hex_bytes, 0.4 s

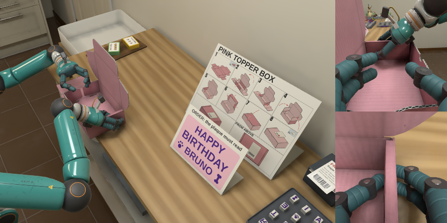R -190 885 864, 68 64 37, 57 -13 -81, 5, tips 0 -15 144, 12 7 148, -12 7 143. L -349 814 994, 57 9 -82, -82 9 -56, 36, tips 0 28 146, 12 -26 146, -12 -26 147. Base. Camera 912, 0 69 72, 100 0 0

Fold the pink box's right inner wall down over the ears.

7CD80077F80F7FD7EEFEC80080080080080080080080080081F9CE5079A46989599AC8008008008007F4801800800800800800800
